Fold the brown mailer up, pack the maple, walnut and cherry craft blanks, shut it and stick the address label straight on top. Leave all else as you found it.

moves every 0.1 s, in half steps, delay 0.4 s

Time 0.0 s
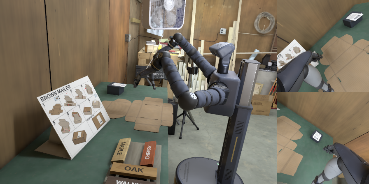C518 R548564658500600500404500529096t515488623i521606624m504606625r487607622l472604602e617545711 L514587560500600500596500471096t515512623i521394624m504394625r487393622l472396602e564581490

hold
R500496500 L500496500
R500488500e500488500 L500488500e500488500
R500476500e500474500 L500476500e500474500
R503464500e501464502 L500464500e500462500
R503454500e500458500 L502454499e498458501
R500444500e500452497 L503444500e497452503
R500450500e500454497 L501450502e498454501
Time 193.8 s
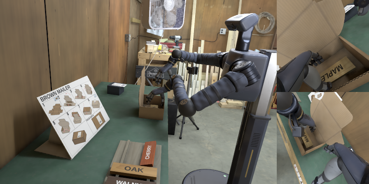C518 R554595627509599504409510460096t515488623i521606624m504606625r487607621l472604602e629557689 L533616582487599502598513487069t515496624i521411626m504412626r487412622l473411609e565590499

L488494400500476494500
L485498394500474494500e514498427
L485500394500472494500e517494425
L485500394500472494500e521496426
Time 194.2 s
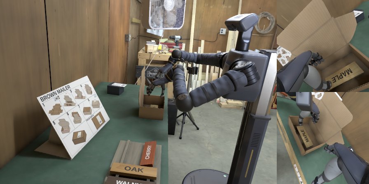C518 R554595627509599504409510460096t515488623i521606624m504606625r487607621l472604602e629557689 L532604572489599501599511495068t516494624i521411626m504412626r487412622l473411609e563587493

L487500393500472494500e525496428
L485500394500474494500e528492428
L484500392500474494500e529488430
L484500392499474496500e532488433
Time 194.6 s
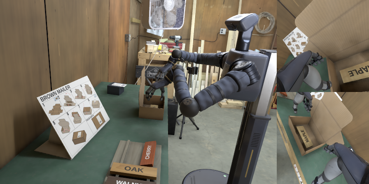C518 R554595627509599504409510460096t515488623i521606624m504606625r487607621l472604602e629557689 L529603550493600500599507515068t516494624i521411626m504412626r487412622l473411609e567587476

L485502394499472496500e535486436
L485504394499472496500e537482436
L482506394500474497500
L481506395500474497500
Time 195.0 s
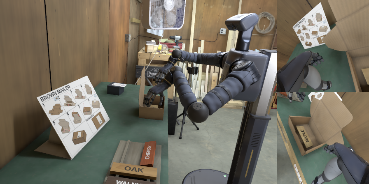C518 R554595627509599504409510460096t515488623i521606624m504606625r487607621l472604602e629557689 L526603526497600500594503534068t516494624i521411626m504412626r487412622l473411609e574585461

L481508395499474498500
L478510395500474500500
L478510395500474500500
L478510395500474500500e534472460
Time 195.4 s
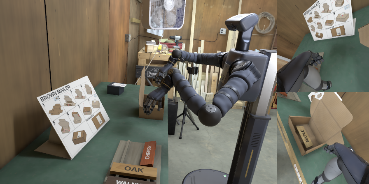C518 R554595627509599504409510460096t515488623i521606624m504606625r487607621l472604602e629557689 L523604503500600500585500552068t516494624i521411626m504412626r487412622l473411609e582581448

L479510396498474501500e531470465
L479510396498474501500
L479512396500474500500
L478512395500474500500
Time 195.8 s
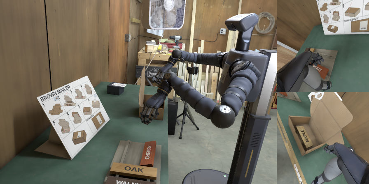C518 R554595627509599504409510460096t515488623i521606624m504606625r487607621l472604602e629557689 L518606481500600501574499568068t516494624i521411626m504412626r487412622l473411609e590576438

L478510395498474501500
L478510395498474501500
L478510395498476501500
L479510396498474501500
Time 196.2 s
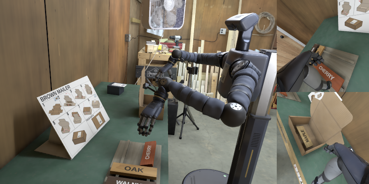C518 R554595627509599504409510460096t515488623i521606624m504606625r487607621l472604602e629557689 L513609458500600501559499581068t516494624i521411626m504412626r487412622l473411609e595571433

L479510396497474500500
L478510398500474500500
L478512398498474501500e473498515
L478510398498474501500
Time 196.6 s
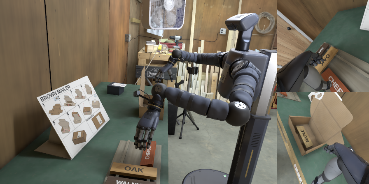C518 R554595627509599504409510460096t515488623i521606624m504606625r487607621l472604602e630557689 L508611435500600500543500590068t516494624i521411626m504412626r487412622l473411609e596570432

L479508408498478501500
R500500500 L481508426498482501500
L490504458497490500500
hold
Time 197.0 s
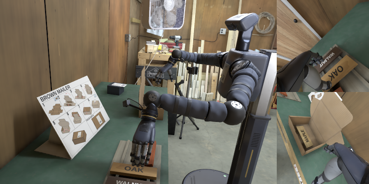C518 R554595627509599504409510460096t515488623i521606624m504606625r487607621l472604602e629557689 L504614412500600500524499597068t516494624i521411626m504412626r487412622l473411609e590570436

hold
hold
L498524501t499499500i500499500r500501500
L497548503t499500500i500501500m500501500
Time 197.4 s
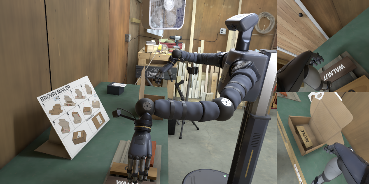C518 R554595627509599504409510460096t515488623i521606624m504606625r487607621l472604602e629557689 L501615399501600501513499599068t516494624i521411626m504411626r487412622l473411609e584569440

L498552504
L500542503
L501532502
L501526502
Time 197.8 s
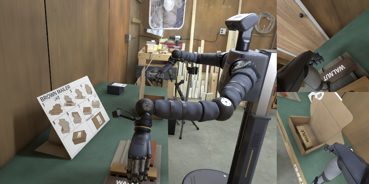C518 R554595627509599504409510460096t515488623i521606624m504606625r487607621l472604602e629557689 L501618399501600500514500599068t515494624i521411626m504412626r487412622l473411609e584571441

L500526500
L500524500
L500514500
L500504500
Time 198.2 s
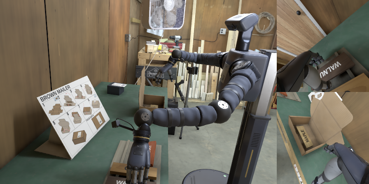C518 R554595627509599504409510460096t515488623i521606624m504606625r487607621l472604602e629557689 L501628400500600500514500599067t515494624i521412626m504412626r487412622l473411609e583574443

hold
hold
hold
hold
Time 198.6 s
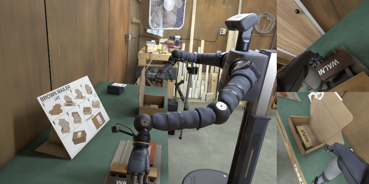C518 R554595627509599504409510460096t515488623i521606624m504606625r487607621l472604602e629557689 L501631400500600500514500599067t515494624i521412626m504412626r487412622l473411609e583575444

Lt500495500i500504500m500505500r500504500l500504500
Ll500504500
Lt500495500m500505500r500504500l500502500
Lt500495500i500504500m500505500r500505500l499498499
Lt500496500i500504500m500505500r500505500l499497498
Lt500496500i500505500m500505500r500505500l499495498
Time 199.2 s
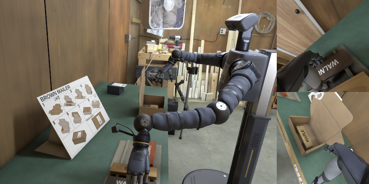C518 R554595627509599504409510460096t515488623i521606624m504606625r487607621l472604602e629557689 L501631400500600500514500599060t515491624i521415626m504416626r487415622l473416611e583575444

Lt500501500i500505500m500501500r500505500l499492498
Li500505500r500505500
Lt500499500i500501500m500501500r500501500
Lt501484499i500505499m500504499r500502499
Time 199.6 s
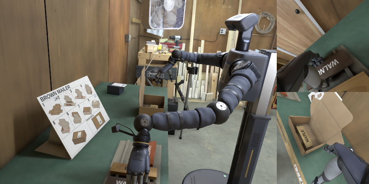C518 R554595627509599504409510460096t515488623i521606624m504606625r487607621l472604602e629557689 L501631400500600500514500599052t515487624i521420626m504421626r487420622l474417611e583575444

Lt502471495i500511498m500508498r500503499l500501500
Lt503463491i499517497m500510498r501505499
Lt502465491i499518496m500510497
Lt501465491i499520496m500512497l500502501
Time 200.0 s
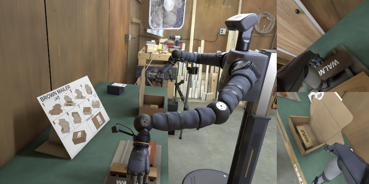C518 R554595627509599504409510460096t515488623i521606624m504606625r487607621l472604602e629557689 L501631400500600500514500599051t515488624i521422626m504422626r487423622l472410609e583575444

Li500520496
hold
Lr500505499l500499500
hold
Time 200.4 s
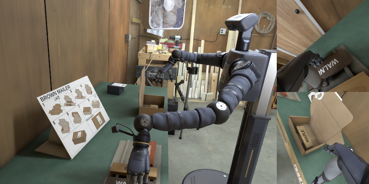C518 R554595627509599504409510460096t515488623i521606624m504606625r487607621l472604602e629557689 L501631400500600500514500599048t516485624i520422625m504422625r487423622l472411609e583575444

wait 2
L500492500
L500480500
L500462500
L501448502
L501432504t500465490m501511497
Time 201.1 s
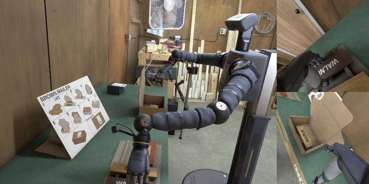C518 R554595627509599504409510460096t515488623i521606624m504606625r487607621l472604602e629557689 L501631400500600500514500599048t516485625i521422625m503423625r487423622l472412610e583575444

L503416510500502500500
L506418529500508500500e519470473
L513436555500516500500
L518462579500522500500
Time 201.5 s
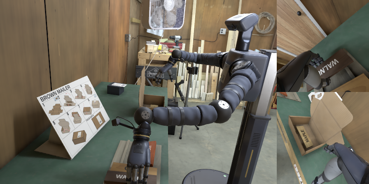C518 R554595627509599504409510460096t515488623i521606624m504606625r487607621l472604602e629557689 L501620400500600500514500599048t516485625i521422625m504423625r487423622l472412610e584572441

L523484597502526499500
L523496604502528499500
L523498607502530499500
L524500608503530500500
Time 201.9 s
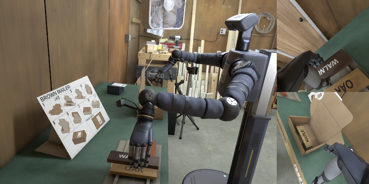C518 R554595627509599504409510460096t515488623i521606624m504606625r487607621l472604602e629557689 L503606411500600499524501597048t516485624i521422625m504422625r487423622l472412610e590568435

L524500608503530500500
L524500608502530499500
L523500610502532499500e497504503
L523500610502530499500
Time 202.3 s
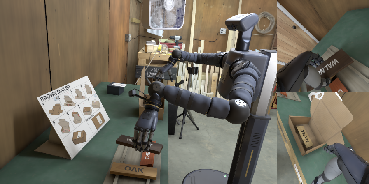C518 R554595627510599504409510460096t515488623i521606624m504606625r487607621l472604602e629557689 L508605433500600499544501590048t515485624i521422625m504422625r487423622l472412610e596568431

L522498608502530499500t499465490
L522500608502530499500
L522500608502530499500
L523498610502530499500
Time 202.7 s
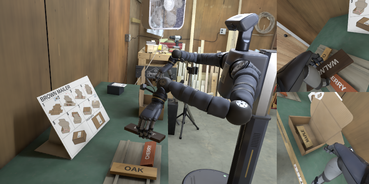C518 R554595627509599504409510460096t515488623i521606624m504606625r487607621l472604602e629557689 L513605456500600499563501578048t515485624i521422625m504422625r487423622l472412610e596569432

L523498607500530500500
L522498605500528500500e468522533
L520498606502528499500
L517500609502526499500
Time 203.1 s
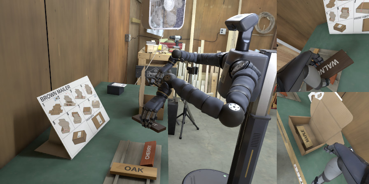C518 R554595627509599504409510460096t515488623i521606624m504606625r487607621l472604602e629557689 L518605480500600499579500562048t514485624i521422625m504422625r487422622l472412610e591575437

L515502609500526500500
L513502610501524502500
L513502607503524500500
L513500607502524499500e459516569
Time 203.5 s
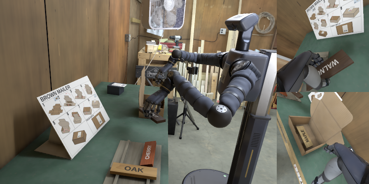C518 R554595627509599504409510460096t515488623i521606624m504606625r487607621l472604602e629557689 L523605503500600499590500544048t514485624i521422625m504422625r487422622l472412610e583581447

L513502607500524500500e459510572
L513502607500522500500e463510577
L513502607502522499500e468510580
L513500610503524500500t502465490r501505500e473506579
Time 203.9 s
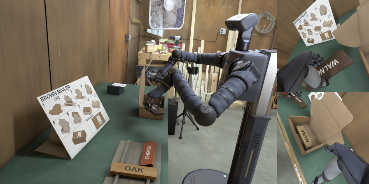C518 R554595627509599504409510460096t515488623i521606624m504606625r487607621l472604602e629557689 L526605527500600500596500527048t514485624i521422625m504422625r487422622l472412610e574586462

L513500607501524502500e476502579
L513500607500524500500e480500581
L513502607500524500500e483498581
L512502600501522502500e487494574
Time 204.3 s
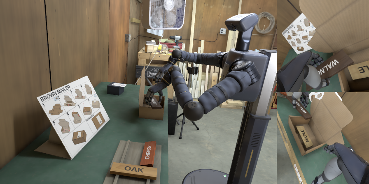C518 R554595627509599504409510460096t515488623i521606624m504606625r487607621l472604602e629557689 L529606553500600500600500508048t514485624i521422625m504422625r487422622l472412610e567588479

L510500589501518502500e488490563
L508498562503514500500e490484543
L505500527e495490515
hold
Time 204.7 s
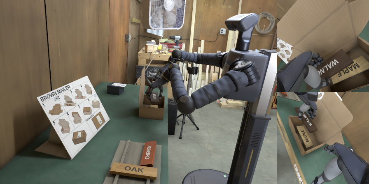C518 R554595627509599504409510460096t515488623i521606624m504606625r487607621l472604602e629557689 L531607573500600499600500493048t514485624i521422625m504422625r488422622l473412610e563587496

hold
hold
hold
L500526500
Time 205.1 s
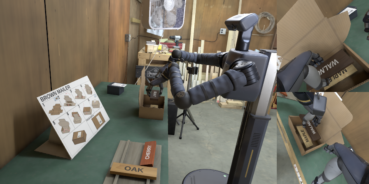C518 R554595627509599504409510460096t515488623i521606624m504606625r487607621l472604602e629557689 L532606581500600500599500487048t514485624i521422625m504422625r488422622l473412610e562585501

L502556499
L502572499
L500572500
L500562500t503465490r500506499
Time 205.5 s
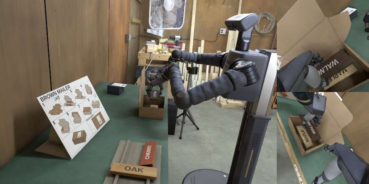C518 R554595627509599504409510460096t515488623i521606624m504606625r487607621l472604602e629557689 L532608581500600500599500487048t514485624i521422625m504422625r488422622l473412610e562586501

L500548500e510514494
L502534499e505506496
L500524497
L500518500
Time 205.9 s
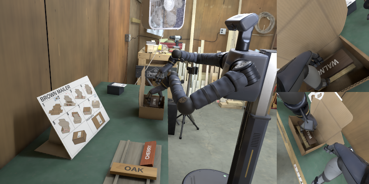C518 R554595627509599504409510460096t515488623i521606624m504606625r487607621l472604602e629557689 L532624581500600500599500487048t514485624i521422625m504422625r488422622l473412610e566593499

L500516500
hold
L500502500
hold
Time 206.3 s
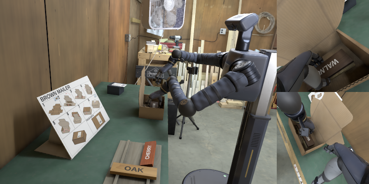C518 R554595627509599504409510460096t515488623i521606624m504606625r487607621l472604602e629557689 L532630581500600500599500487048t515485624i521422625m504422625r487422622l472412610e568594498

hold
L500500500498500501500t501473494i500515497m500509498r500504499
Lt500491499i500505500m500503500r500501500
Lt500501500i500499500m500499500r500499500
Lt500502500i500498500m500498500r500498500l500498499
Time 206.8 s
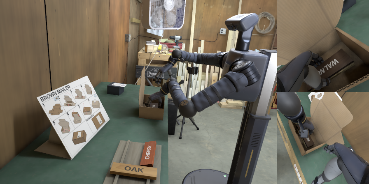C518 R554595627509599504409510460096t515488623i521606624m504606625r487607621l472604602e629557689 L532631581500600501599500487048t515485624i521422625m504422625r487422622l472412610e568595498

Lt500502500i500497500m500497500r500496500l500496499
Lt500503500i500496500m500496500r500495500l500495498
Lt500510500i500490500m500490500r500490500l499490496
Lt500507500i500493500m500493500r500493500l500493497
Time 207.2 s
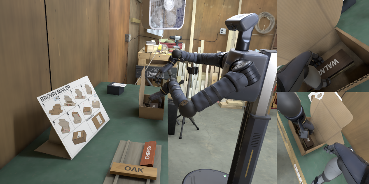C518 R554595627509599504409510460096t515488623i521606624m504606625r487607621l472604602e629557689 L532631581500600500599500487052t516488624i521420626m504421626r487421622l473412610e568595498

Ll499494498
Lt499500500l499497499
Ll499500500
Ll500503501
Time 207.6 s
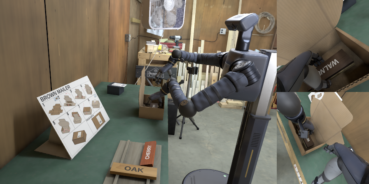C518 R554595627509599504409510460096t515488623i521606624m504606625r487607621l472604602e629557689 L532631581499600500599501487068t516495625i521412626m504412626r487412622l473407608e568595498

L502496499t500499500l500504502
L502486499
L500470500
L500452500
L501436502
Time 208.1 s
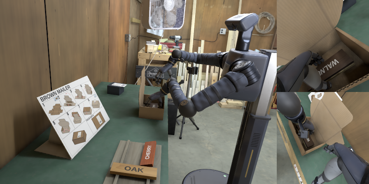C518 R554595627509599504409510460096t515488623i521606624m504606625r487607621l472604602e629557689 L532631581499600500599500487069t515495625i521412626m504412626r487412622l472407608e568595498

L500420500
L500408494e474460509
L498420476e478462490
L494442453500500497500
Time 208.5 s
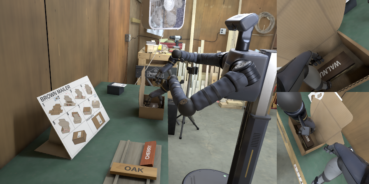C518 R554595627509599504409510460096t515488623i521606624m504606625r487607621l472604602e629557689 L532623581499600500599501487068t515495624i521412626m504412626r487412622l473411609e566592499

L490470424
L490488403500500497500
L490498393499500496500
L488500391e525490397
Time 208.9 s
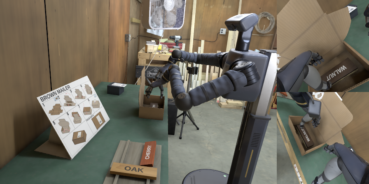C518 R554595627509599504409510460096t515488623i521606624m504606625r487607621l472604602e629557689 L532606578499600500599501487068t515495624i521412626m504412626r487412622l473411609e562585497

L488500391
L488500391499500496500
L488500391
L488502391
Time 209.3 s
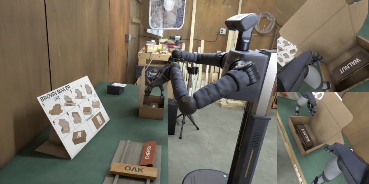C518 R554595627509599504409510460096t515488623i521606624m504606625r487607621l472604602e629557689 L530603557502600500599498487068t515495624i521412626m504412626r487412622l473411609e566584476

L488504391500502497500
L488504391499502496500
L487508390499500496500
L487512393e564452427
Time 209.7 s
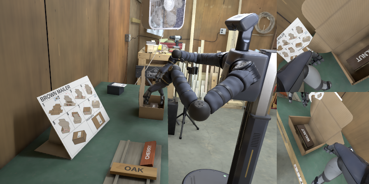C518 R554595627509599504409510460096t515488623i521606624m504606625r487607621l472604602e629557689 L527603534504600500599496487068t515495624i521412626m504412626r487412622l473411609e575580455

L487514393499500496500
L487516393499500496500
L487518393499500496500
L487520393
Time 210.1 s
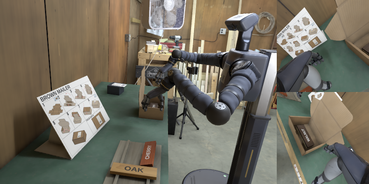C518 R554595627509599504409510460096t515488623i521606624m504606625r487607621l472604602e629557689 L525605510506600499599494486068t515495624i521412626m504412626r487412622l473411609e589572437

L487518393500500497500
L487518393499500496500
L487518393499500496500
L487520395
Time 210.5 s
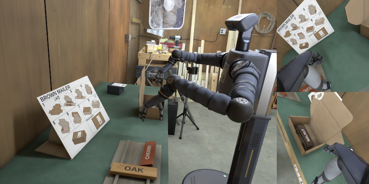C518 R554595627509599504409510460096t515488623i521606624m504606625r487607621l472604602e629557689 L522608487509600498598491486068t515495624i521412626m504412626r487412622l473411609e601562427

L487518405500500497500
L492514423
L495506454499500498500
hold
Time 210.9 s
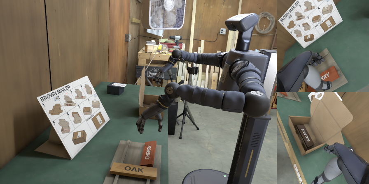C518 R554595627509599504409510460096t515488623i521606624m504606625r487607621l472604602e629557689 L519613463512599498598488485068t515495624i521412626m504412626r487412622l473411609e608554423

hold
hold
hold
L499526498498502491500
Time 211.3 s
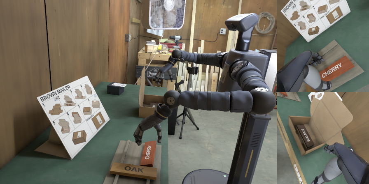C518 R554595627509599504409510460096t515488623i521606624m504606625r487607621l472604602e629557689 L517615450514599498598486485068t515495624i521412626m504412626r487412622l473411609e610553423

L497548500497502484500
L496552501497500484500
L497542500498500489500
L500532500
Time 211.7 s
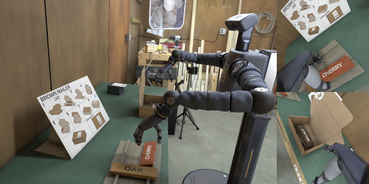C518 R554595627509599504409510460096t515488623i521606624m504606625r487607621l472604602e629557689 L517615450514599498598486485068t515495624i521412626m504412626r487412622l473411609e609555423

L503526500
L503526500
L500524500
L500514500
